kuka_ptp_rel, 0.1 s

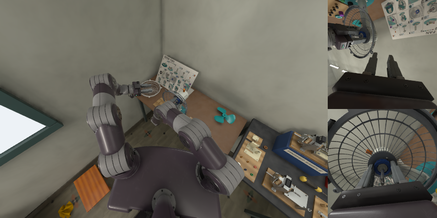R joints -45 71 24 69 80 -87 -142, 541 -25 217, 82 -58 0, -34 -48 -81, 47. L joints 24 54 22 72 -97 -80 14, 574 183 306, 40 -89 -21, 89 32 32, 30. Torso joints 800. Base. Camera 13 11 903, 54 6 -84, 12 -99 0

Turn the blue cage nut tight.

R: PTP_REL {A1 0.00, A2 0.01, A3 0.37, A4 -0.46, A5 -0.04, A6 -0.15, A7 3.38}
R: GRIP(39.5)
